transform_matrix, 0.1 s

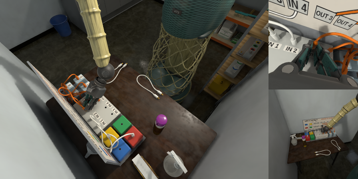R 905 -81 113, 74 -8 -67, -8 -100 2, 15. Base. Camera 951 336 801, -36 -35 -86, -65 76 -4
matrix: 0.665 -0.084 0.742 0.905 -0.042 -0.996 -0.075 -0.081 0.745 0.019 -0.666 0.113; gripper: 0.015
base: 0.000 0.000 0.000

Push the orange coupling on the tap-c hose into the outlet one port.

matrix: 0.688 -0.084 0.721 0.905 -0.043 -0.996 -0.075 -0.081 0.724 0.020 -0.689 0.112; gripper: 0.000
base: 0.000 0.000 -0.001
